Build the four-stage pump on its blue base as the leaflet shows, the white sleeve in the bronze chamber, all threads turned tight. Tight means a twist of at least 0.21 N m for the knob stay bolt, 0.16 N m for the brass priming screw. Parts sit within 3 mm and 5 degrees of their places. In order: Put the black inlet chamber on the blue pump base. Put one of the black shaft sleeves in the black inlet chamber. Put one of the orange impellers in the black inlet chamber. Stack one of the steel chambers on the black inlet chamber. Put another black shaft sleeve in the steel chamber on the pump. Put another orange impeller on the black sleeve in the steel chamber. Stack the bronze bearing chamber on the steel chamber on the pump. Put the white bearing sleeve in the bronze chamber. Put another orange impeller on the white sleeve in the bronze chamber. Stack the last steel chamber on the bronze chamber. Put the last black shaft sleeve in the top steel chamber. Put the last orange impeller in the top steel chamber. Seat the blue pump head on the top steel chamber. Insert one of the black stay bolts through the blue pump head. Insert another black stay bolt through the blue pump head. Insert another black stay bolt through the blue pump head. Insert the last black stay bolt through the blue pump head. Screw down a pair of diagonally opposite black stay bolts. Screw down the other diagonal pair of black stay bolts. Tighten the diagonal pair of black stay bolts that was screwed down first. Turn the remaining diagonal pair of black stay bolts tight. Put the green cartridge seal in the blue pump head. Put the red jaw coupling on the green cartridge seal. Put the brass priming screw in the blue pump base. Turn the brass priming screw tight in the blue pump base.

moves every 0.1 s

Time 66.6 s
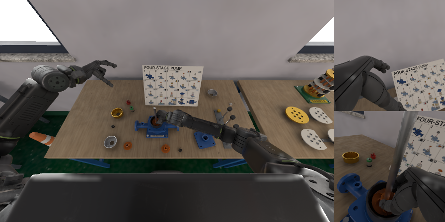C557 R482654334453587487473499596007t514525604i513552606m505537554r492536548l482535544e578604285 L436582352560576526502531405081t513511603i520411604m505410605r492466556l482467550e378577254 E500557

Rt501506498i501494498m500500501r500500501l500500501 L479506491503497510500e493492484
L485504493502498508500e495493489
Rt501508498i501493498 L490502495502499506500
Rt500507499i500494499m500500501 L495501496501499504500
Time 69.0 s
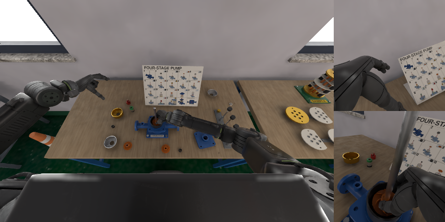C557 R482653334453587487473500596011t513522605i513554606m506537554r491535549l482535545e577604285 L424596343548584525497530405081t513511603i520411604m505410605r492466556l482467550e374572242 E500557

R502479499t501496500i500504500 L480555469493505505500
R507470500t500498500i500504500m500499502r500500501l500500501 L480557468493505505500
R512464502i500502500m500500505r500500503l500498502 L480557467493505505500
R522459504501501501500t499498500i500503500l500499502 L480557467492505505500
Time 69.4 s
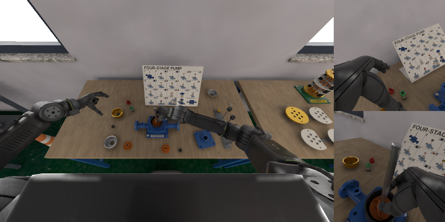C557 R485643334453587487473499596015t514520605i513558606m506537557r491535550l482534546e581601287 L418616333545588515490522403081t513511603i520411604m505410605r492466556l482467550e376574233 E500557

R532455506m500500505r500500503 L480557468492505505500
R542457507503502501500m500500502l500500501e539474499 L480557468492505506500
R550459508505503501500m500500503l500500501e543472494 L480558468493505506500
R554463508506504501500r500500502l500500501 L480558468493505506500
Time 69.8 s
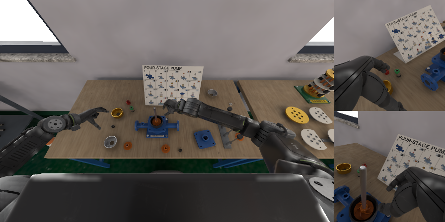C557 R498629337451587492476495597017t513518605i513561606m506537561r491535552l481533547e592594286 L410635322540591505483513402081t513511603i520411604m505410605r492466556l482467550e378579227 E500557

R556463508506505501500l501500501 L480557468493505505500
R556464508507505501500l501500501 L480555469493505505500
R556464509507505501500l500500501 L481552470493505505500
R556465509507505501500r500499501l500500501 L484544475494504504500
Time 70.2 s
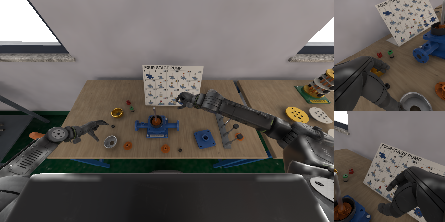C557 R516617341450587502482487597018t513518605i513561606m506537562r491535554l482533549e606584280 L403654312536593496477504403081t513511603i520411604m505410605r492466556l482467550e382585223 E500557

R556465509506505501500l500500501 L488535480495503504500
R556465508506505501500 L493522488
R556464508507505501500r500499501
R556465508507505501500l501500501
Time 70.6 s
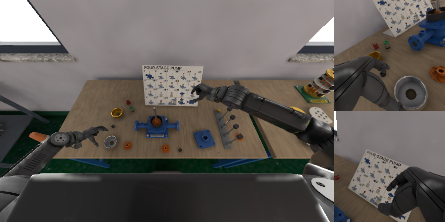C557 R535606345450586512488480597018t513518605i513561606m506537562r491534555l482533549e618573271 L401661308533594492475500403081t513511603i520411604m505410605r492466556l482467550e384588223 E500557

R556465508507505501500
R556465508507505501500 L500499499
R555465508507505501500
R553466508506505501500
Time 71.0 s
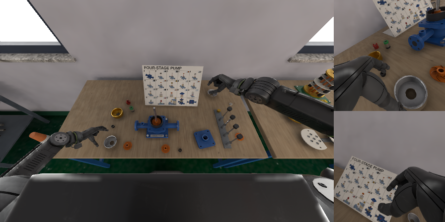C557 R553594348450584521493472596018t513518605i513561606m506537562r491534556l482533550e625561261 L401661308533594492475500403081t513511603i520411604m505410605r492466556l482467550e383588223 E500557

R550468507506505501500
R542473506505504501500
R533478504504503501500
R521486503503502501500
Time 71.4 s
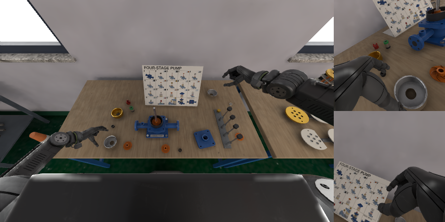C557 R566585351450582528498467594018t513518605i513561606m506537562r491534556l482533550e628553254 L401661308533594492475500403081t513511603i520411604m505410605r492466556l482467550e383588223 E500557

hold
hold
hold
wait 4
L499500499
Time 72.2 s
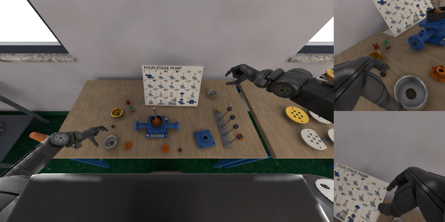C557 R568584352449581529499466594018t513518605i513561606m506537562r491534556l482533550e628552252 L401661308533594492475500403081t513511603i520411604m505410605r492466556l482467550e383588223 E500557

hold
hold
hold
L505507498
L510515496
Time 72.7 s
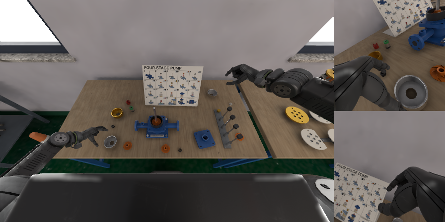C557 R568584352449581529499466594018t513518605i513561606m506537562r491534556l482533550e628552252 L401662308533594492475500403081t513511603i520411604m505410605r492466556l482467550e384588223 E500557

L514522495
L515525494
L513525495
L510523496
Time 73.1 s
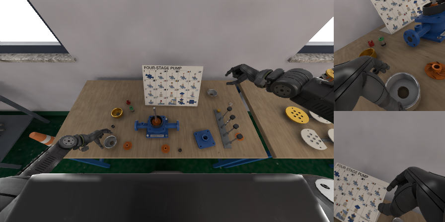C557 R568584352449581529499466594018t513518605i513561606m506537562r491534556l482533550e628552252 L405669306533594492475500403081t513511603i520411604m505410605r492466556l482467550e387593223 E500557

L508518497
L506513498
L503508498
hold
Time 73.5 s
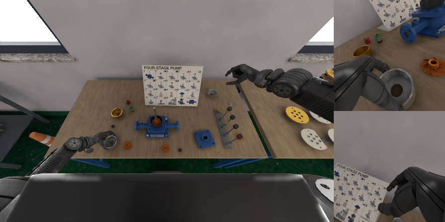C557 R568584352449581529499466594018t513518605i513561606m506537562r491534556l482533550e628552252 L407675306533594492475500403081t513511603i520411604m505410605r492466556l482467550e390597224 E500557

hold
Lt500497501i500505501m500503500
Lt500495501i500508501m500505500
Lm500505500
Lt500495500i500501500m500505500
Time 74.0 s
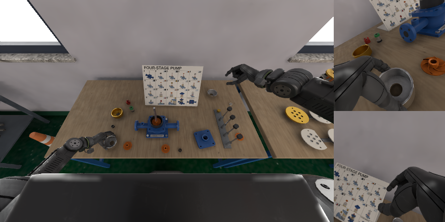C557 R568584352449581529499466594018t513518605i513561606m506537562r491534556l482533550e628552252 L407675306533594492475500403079t513507604i520416605m505415605r492466556l482467550e390597224 E500557

Lt500499500m500505500
Lm500505500
Lt500493501i500504501m500502500
Lt500481502i500510501m500506500r500500498l500500499
Lt501470501i499515502m500511500l500500498
Lt501468500i499516502m500514500r500500497l501500498
Lt502468499i499516501m500515499l501500498
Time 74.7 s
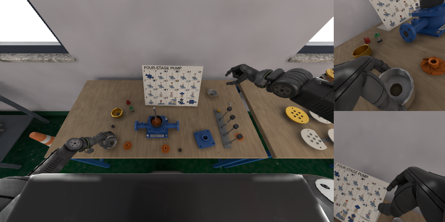C557 R568584352449581529499466594018t513518605i513561606m506537562r491534556l482533550e628552252 L407675306533594492475500403073t512504604i520417605m505418605r492466553l482467548e390597224 E500557

Lr500500498l501500498
Lr500500498l500500498
Lr500500498l500500498
hold
Lr500500498l500500498
hold
L501493499
L501481499r500499498l500499499e489485498
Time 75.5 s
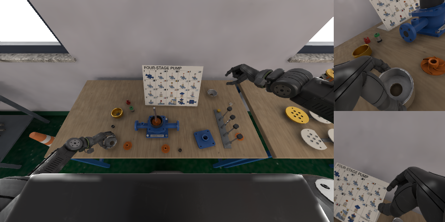C557 R568584352449581529499466594018t513518605i513561606m506537562r491534556l482533550e628552252 L407675306533594492475500403073t512504604i520418605m505419605r492466549l482467544e390597224 E500557

L505468502500501500500
L513458506500502500500
L525453512500503499500
L536452517500504499500
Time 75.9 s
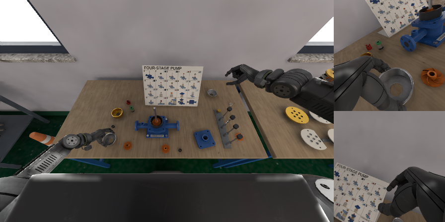C557 R568584352449581529499466594018t513518605i513561606m506537562r491534556l482533550e628552252 L411664308533594491474500403073t512504604i520418605m505419605r492466548l482466544e384589224 E500557

L544453522500505499500
L548454524500506500500
L549455524500506500500
L549454524501506500500
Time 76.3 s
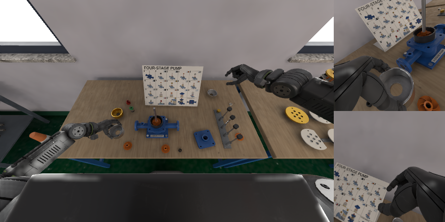C557 R568585351449581529499466594018t513518605i513561606m506537562r491534556l482533550e628552252 L426649315532594489468499405073t512504604i520418605m505418605r492466548l482466544e381587231 E500557

L549454523501506499500
L549454524501506499500
L548454524500506499500
L548454524500505499500
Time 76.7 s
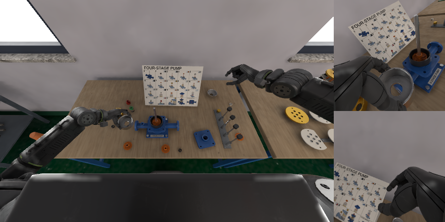C557 R568584351450581529499466594018t513518605i513561606m506537562r491534556l482533550e628552252 L442634324531594487462500408073t512504604i520418605m505418605r492466548l482466544e384592242 E500557

L548454524500505499500
L549454523501506499500
L548455523501506500500t503469499i498516501r500499499l500499499e522504556
L546457522501506500500e516490558
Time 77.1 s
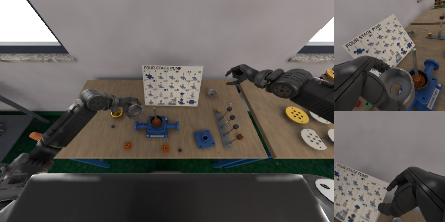C557 R568585351450581529499466594018t513518605i513561606m506537562r491534556l482533550e628552252 L458620332531594485456500410073t513504604i520418605m505418605r492465548l482466543e391596259 E500557

L540461519501505500500e510480554
L532468515e507478544
L522477510500502499500e505483530
hold
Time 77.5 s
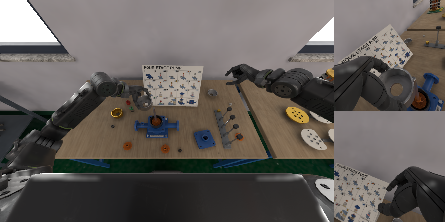C557 R568584351449581529499466594018t513518605i513561606m506537562r491534556l482533550e628552251 L470608338529594484452500413073t514503604i520417605m505418605r492465547l482465543e394590274 E500557

hold
hold
L499498499
hold
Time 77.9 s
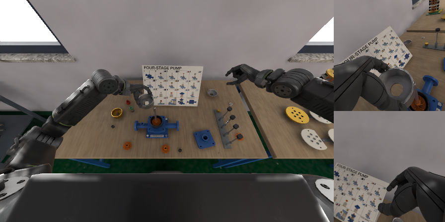C557 R568584351449581529499466594018t513518605i513561606m506537562r491534556l482533550e628552252 L471607338530594483451500413073t514503604i520417605m505419605r492465547l482465543e394589276 E500557

L501499499t500469499r499499500
L509500494
L519502489501500500500
L525503486e509504507
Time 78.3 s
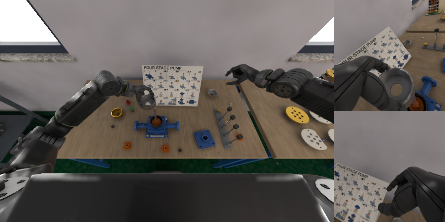C557 R568584351449581529499466594018t513518605i513561606m506537562r491534556l482533550e628552251 L475608337530594484451500413073t512503604i520418605m505418605r491464547l482465543e396590276 E500557

L525505486e507500508
L517510490e503499505
L508517494
L502527497
